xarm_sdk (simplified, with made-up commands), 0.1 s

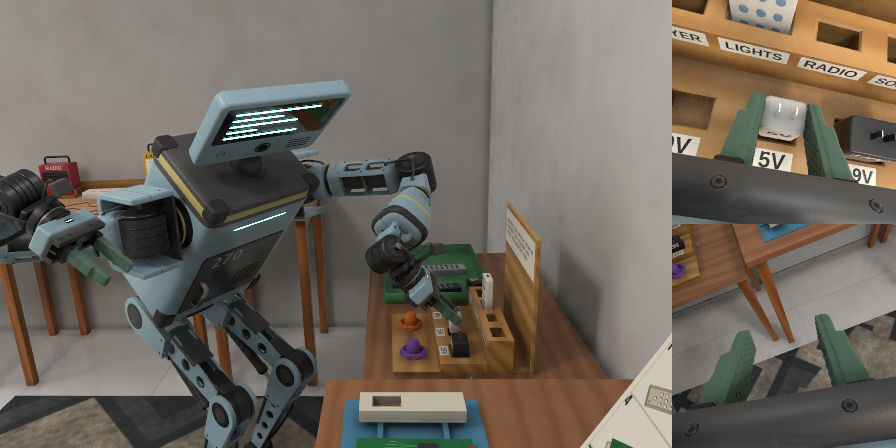R 336 -449 320, 73 32 -60, 40 -92 1, 50. L 636 158 70, 59 40 -70, 57 -82 0, 32. Base. Camera 1185 -879 643, -62 73 -29, 77 63 -5
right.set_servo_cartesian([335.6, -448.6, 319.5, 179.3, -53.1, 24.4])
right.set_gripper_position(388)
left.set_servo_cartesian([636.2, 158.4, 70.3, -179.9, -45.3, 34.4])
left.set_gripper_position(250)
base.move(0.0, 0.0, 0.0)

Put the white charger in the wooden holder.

left.set_servo_cartesian([636.3, 158.3, 59.7, -180.3, -45.7, 34.7])
left.set_gripper_position(165)
base.move(0.0, 0.1, 0.0)
